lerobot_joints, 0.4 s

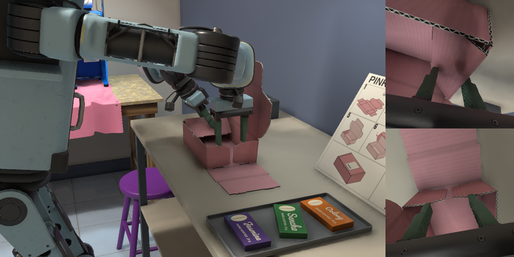R joints 92 24 -98 86 81 -77 -26, 493 -103 83, 1 0 -100, -100 0 -1, 65. L joints 76 33 -89 104 35 -69 81, 511 103 66, 53 -11 -84, 3 99 -12, 40. Torso joints 499. Base. Camera 32 -1086 494, 31 89 -33, 94 -34 -1
{"right_j1.pos": 92.2, "right_j2.pos": 23.7, "right_j3.pos": -98.1, "right_j4.pos": 85.6, "right_j5.pos": 81.0, "right_j6.pos": -77.0, "right_j7.pos": -26.2, "right_grip.pos": 59, "left_j1.pos": 75.8, "left_j2.pos": 32.8, "left_j3.pos": -88.6, "left_j4.pos": 104.2, "left_j5.pos": 35.0, "left_j6.pos": -68.7, "left_j7.pos": 80.7, "left_grip.pos": 37, "t1.pos": 498.8, "forward.pos": 0.0, "left.pos": 0.0, "turn_left.pos": 0.0}

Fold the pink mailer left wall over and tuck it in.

{"right_j1.pos": 91.3, "right_j2.pos": 23.7, "right_j3.pos": -98.5, "right_j4.pos": 85.3, "right_j5.pos": 80.6, "right_j6.pos": -76.1, "right_j7.pos": -26.3, "right_grip.pos": 60, "left_j1.pos": 76.3, "left_j2.pos": 29.7, "left_j3.pos": -92.5, "left_j4.pos": 100.5, "left_j5.pos": 33.0, "left_j6.pos": -71.8, "left_j7.pos": 79.9, "left_grip.pos": 16, "t1.pos": 497.9, "forward.pos": 0.0, "left.pos": 0.0, "turn_left.pos": 0.0}
